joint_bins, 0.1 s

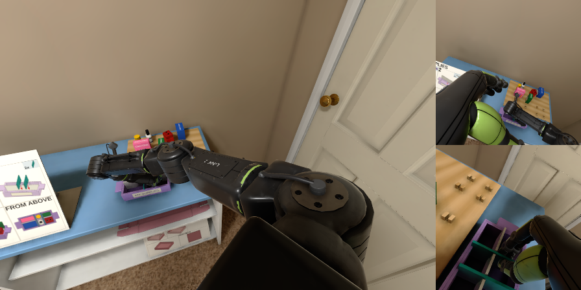R joints 69 6 -91 36 55 -106 160, 564 -233 811, 12 -17 -98, -56 -82 8, 0, tips 15 38 124, 23 52 125, 7 52 125, -10 42 56, -22 42 51. L joints 99 38 -39 97 95 -90 82, 440 84 1376, -12 -78 -62, -99 7 11, 96, tips 15 12 123, 21 -106 124, 4 -106 125, -13 -107 122, -28 -104 102. Torso joints 442. Base. Head -50 43. Camera 77 -63 1417, 47 -57 -68, -77 -64 0

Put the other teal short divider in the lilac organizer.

129 130 129 132 128 125 129 1 128 124 129 128 130 128 128 130 128 128 128 128 128 128 128 128 128 128 128 128 128 128 255 128 128 128 128 128 128 128 128 128 128 128 128 128 128 128 128 128 128 128 128 128
